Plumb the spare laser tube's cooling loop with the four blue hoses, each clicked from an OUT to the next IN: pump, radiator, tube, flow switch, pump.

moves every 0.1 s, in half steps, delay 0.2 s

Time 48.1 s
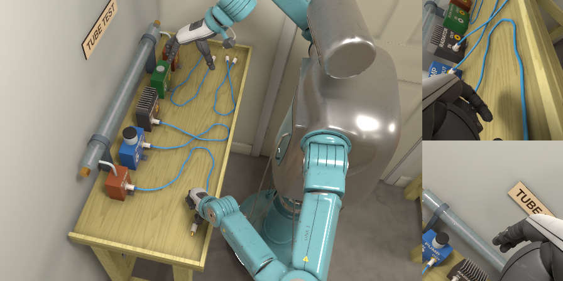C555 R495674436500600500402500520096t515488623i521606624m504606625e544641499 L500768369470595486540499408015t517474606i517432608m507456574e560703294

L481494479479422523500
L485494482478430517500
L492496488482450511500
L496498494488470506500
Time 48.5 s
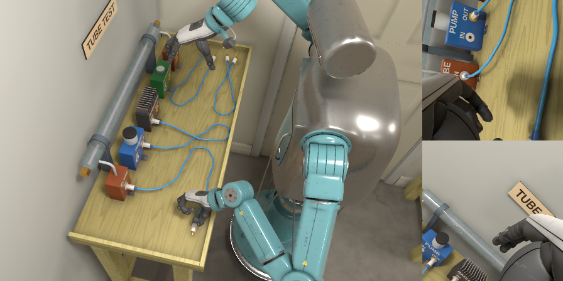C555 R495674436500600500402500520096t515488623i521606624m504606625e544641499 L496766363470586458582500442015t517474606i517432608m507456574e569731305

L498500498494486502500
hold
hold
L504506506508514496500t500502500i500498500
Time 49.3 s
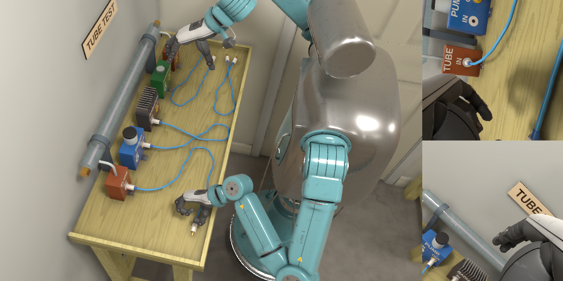C555 R495674436500600500402500520096t515488623i521606624m504606625e544641499 L497767363472586457584500445019t517477606i517430608m507456574e568738311

L521518523527564469500
L517516520521552473500
L510516514513540480500
L506520508508526486500
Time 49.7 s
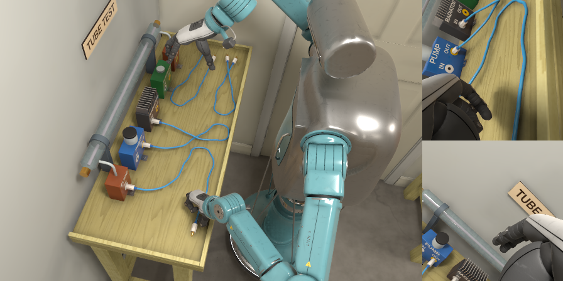C555 R495674436500600500402500520096t515488623i521606624m504606625e544641499 L502772369479597486551499414020t517478606i517429608m507456574e566716297

L504524504504514492500
L502524502502506496500
L500522500
L496516500500494502500
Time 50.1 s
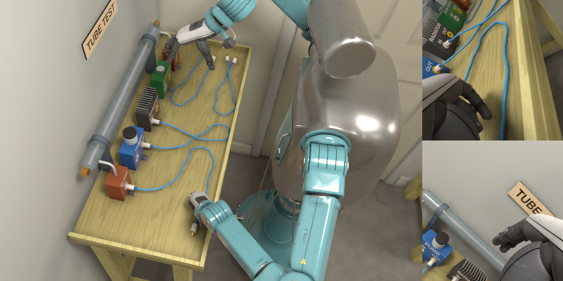C555 R495674436500600500402500520096t515488623i521606624m504606625e544641499 L504776371486599494536500407020t517478606i517429608m507456574e562712297

L492508500498486504500
L488504502492470512500
L482504503487452522500t500497500i500502500e541582535
L480502501479440529500t500498500
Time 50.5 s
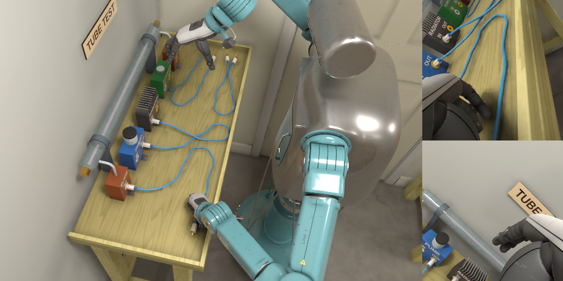C555 R495674436500600500402500520096t515488623i521606624m504606625e544641499 L503779371485599493540500408020t517478606i517429607m507456574e563715298

L480502499473434529500t500493498i500505499m500500498
L480502499471434527500t501489497i501509498m500500497
L480500501469438523500t501488497i501509498m500500497
L486500502474452517500t501493499m500500497
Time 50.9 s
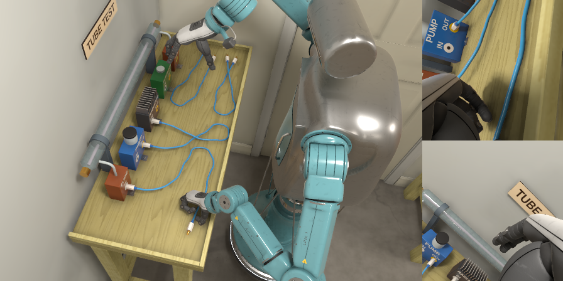C555 R495674436500600500402500520096t515488623i521606624m504606625e544641499 L498779370474591468577499436013t517474605i518435605m507456573e571736309

L492498502482470511500t500507503i499492504m500500502
L498498500490484504500i498490504
Lt499508502m500501503
Lt499504501m500500502
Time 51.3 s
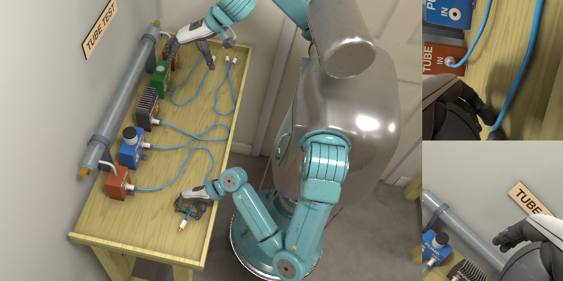C555 R495674436500600500402500520096t515488623i521606624m504606625e544641499 L496778370478582447592500462007t518469605i518437606m507456572e571751327

Lt500503501
L500500496500502500500t500501500i500498500
L500500488500508500500
L499502480500514500500i500498501
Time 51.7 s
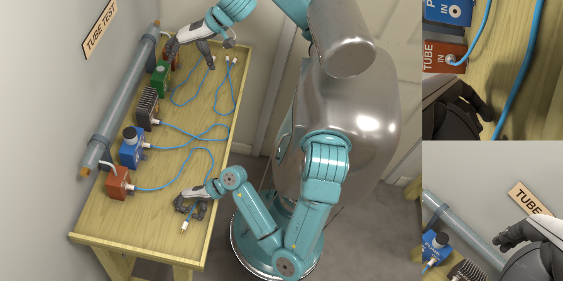C555 R495674436500600500402500520096t515488623i521606624m504606625e544641499 L496778369479581446593500463015t517475607i517432607m507456574e571752329

L497502474500512500500i500500501
L495500474500508500500
L491500474500504500500i500501500
L489500478t500496500i500504500
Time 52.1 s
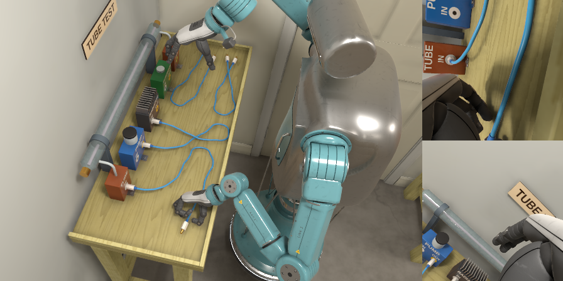C555 R495674436500600500402500520096t515488623i521606624m504606625e544641499 L495778365474581448590500456016t517475606i517431608m507456574e572748323

L492502484t500495500i500505500
L496502490i501505500
Li501505500
Li501505500
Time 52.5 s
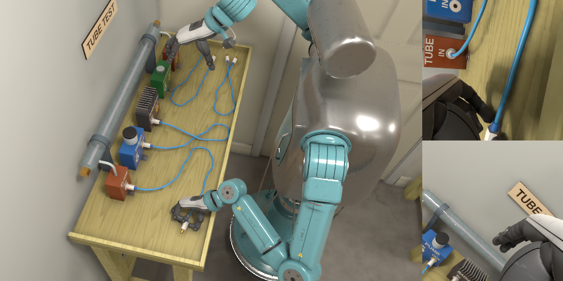C555 R495674436500600500402500520096t515488623i521606624m504606625e544641499 L493778361474581448589500455011t517471606i517435608m507456574e572745319

L500504500t500499500i500505500
Lt500498500i500505500
Li500501500
Lt501495497i501505497m500500498
L502502500t502490495i502510495m500500497
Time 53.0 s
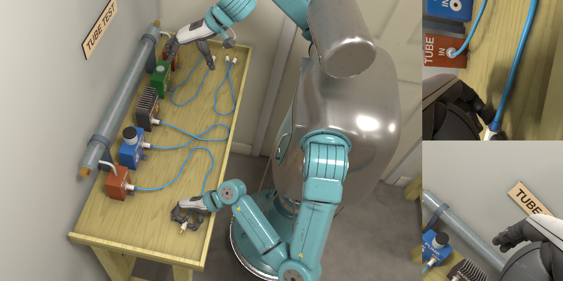C555 R495674436500600500402500520096t515488623i521606624m504606625e544641499 L493778361474581448589500455006t517469606i518440608m507456574e572745318

L500494500t502487493i503513493m500500497
L500482502500504500500i502512494m500500497
L498466510500512500500t501490496i501509496m500500497
L499452520500520500500t500494498i498505498m500500497
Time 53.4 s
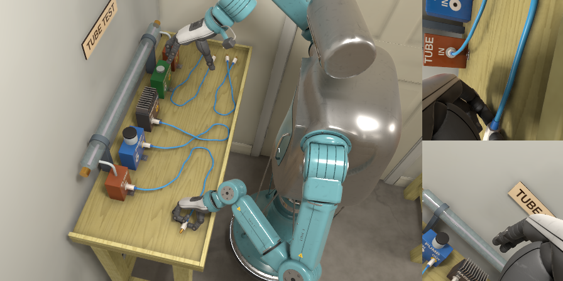C555 R495674436500600500402500520096t515488623i521606624m504606625e544641499 L493778361474581448589500455004t518467606i519441607m507456572e572745318

L501444536502532500500m500500497
L504446556502540498500m500500497
L512464582500540498500i501506497m500500497
L521482601500536500500m500500497
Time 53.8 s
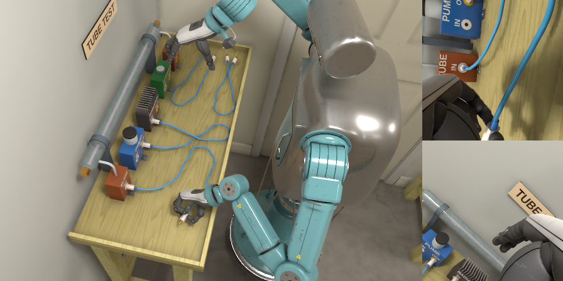C555 R495674436500600500402500520096t515488623i521606624m504606625e544641499 L493768366466582453582500442003t518467606i518442607m507456568e568742315

L527492615502534500500m500500497
L530498619502532498500
L530500621502532498500m500499498
L530500621502534498500
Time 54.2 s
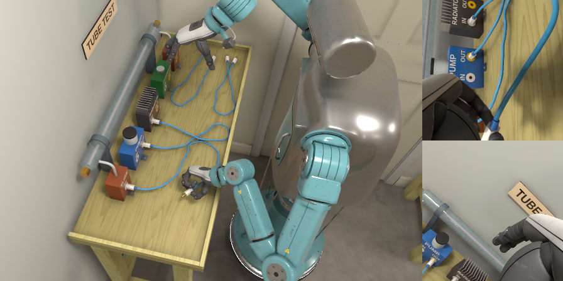C555 R495674436500600500402500520096t515488623i521606624m504606625e544641499 L497763386455582464563500422003t517467606i518442607m507456565e561746323

L530500621502534498500
L526500621502532500500t501493496i501507497
L512500620502532500500t501492495i501508496
L493500616502534498500t501490494i502510495
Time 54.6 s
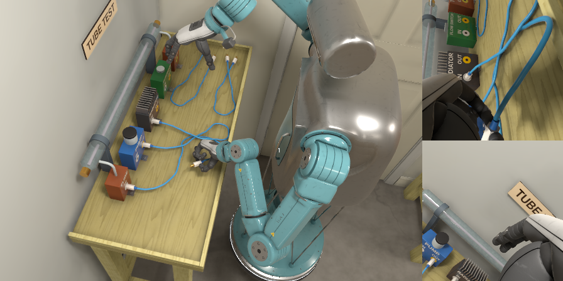C555 R495674436500600500402500520096t515488623i521606624m504606625e544641499 L503763413449583476542499409003t517467606i518442607m507455563e554753340

L471502611502534498500t501489494i502511494
L451502607502532498500t502488493i503512493
L441502606502532498500t502487493i503513492
L437502602502532498500
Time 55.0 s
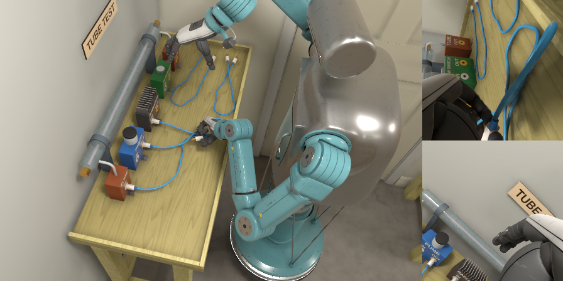C555 R495674436500600500402500520096t515488623i521606624m504606625e544641499 L502763439445583489519499402003t517466606i518442607m507455563e545754358

L435508590502532498500
L436514574502532498500
L438520554502532498500
L439524536502528498500
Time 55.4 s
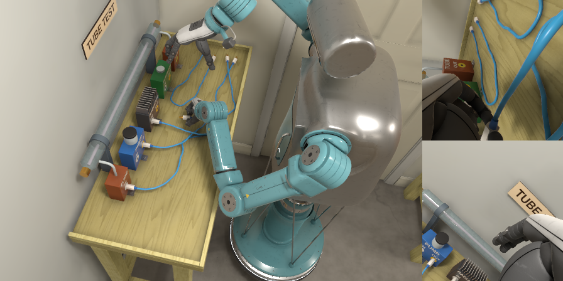C555 R495674436500600500402500520096t515488623i521606624m504606625e544641499 L491764459445584500498499400002t517466605i518442607m507455563e532746372

L445522522502520500500
L456518513502512500500
L472512507
L486506502
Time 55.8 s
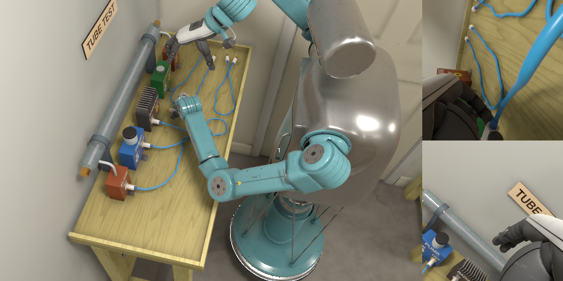C555 R495674436500600500402500520096t515488623i521606624m504606625e544641499 L477769471448584513475499403002t517466606i518442607m507455563e525738379

hold
Lt501490495i502511494
Lt501495497i501507496
Lt501496498i501506497
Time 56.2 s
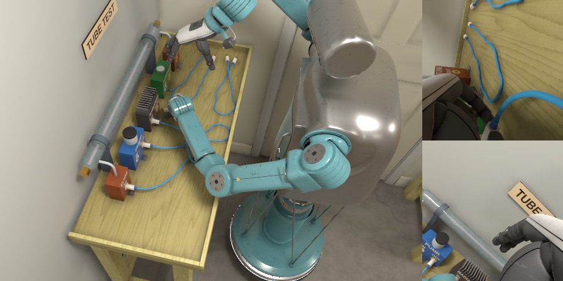C555 R495674436500600500402500520096t515488623i521606624m504606625e544641499 L473770472448584514473500404002t517466606i518442607m507455563e523736381

L498500500
L492502500500494500500
L488502502502490500500
L486502504
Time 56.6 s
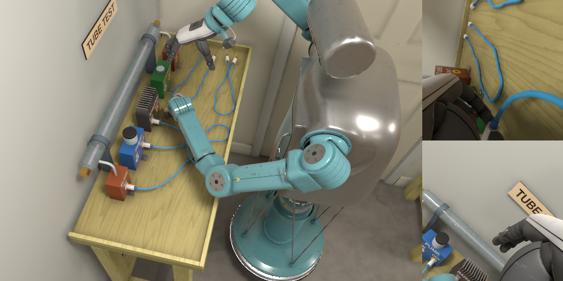C555 R495674436500600500402500520096t515488623i521606624m504606625e544641499 L473770472448584514473500404003t518466606i518442607m507455563e523736380

L484500502
L486498502
L488500502
L488498502
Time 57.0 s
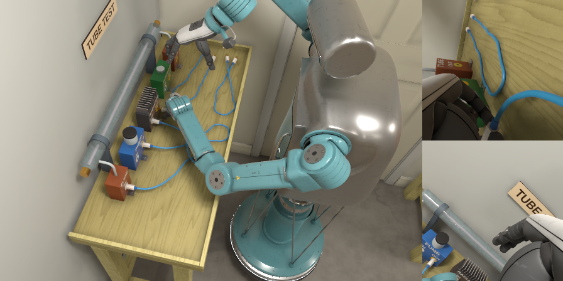C555 R495674436500600500402500520096t515488623i521606624m504606625e544641499 L470771472448584513477501403003t518466606i518442607m507455563e523735382

L486496502
L482496503500502500500
L480500501500506500500t500493497i501508496
L478500501500508500500t500492496i502509495
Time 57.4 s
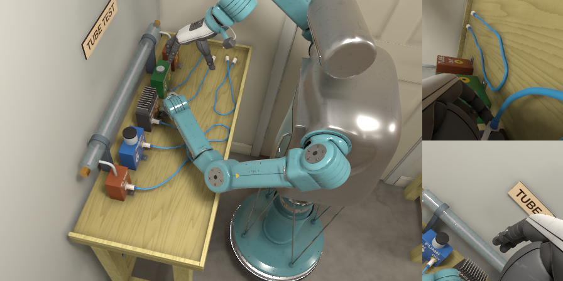C555 R495674436500600500402500520096t515488623i521606624m504606625e544641499 L468770473448584513477501403003t518466606i518442607m507455563e522734383

L478500501500510500500t500490495i502511494
L480498499500508502500t500489495i503512493
L482498499500506502500t500488495i503514492e488482502
hold
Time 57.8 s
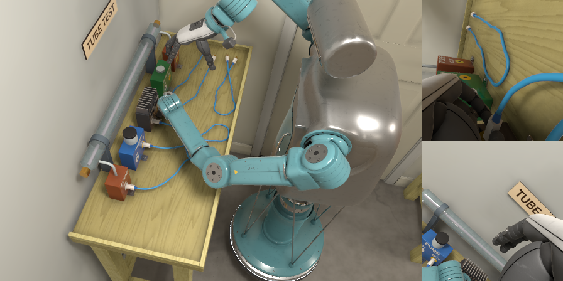C555 R495674436500600500402500520096t515488623i521606624m504606625e544641499 L464770473449584516471501404002t519466605i518442608m507455563e521730385

hold
Li502514491
hold
hold
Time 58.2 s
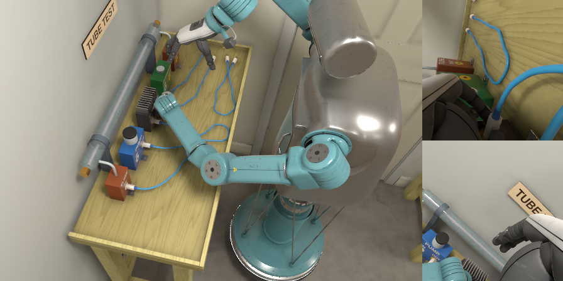C555 R495674436500600500402500520096t515488623i521606624m504606625e544641499 L463770474449584517469501405002t519465605i518442608m507455563e519729386

L496500496
L498500496
L502502496
L504502496
L506502498
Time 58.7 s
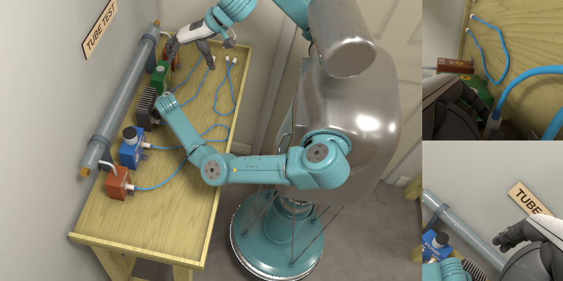C555 R495674436500600500402500520096t515488623i521606624m504606625e544641499 L463770474448584517469501405002t519465606i518442608m507455563e519729385

hold
hold
hold
Ri499500500m500490500
Ri497500500m500466493
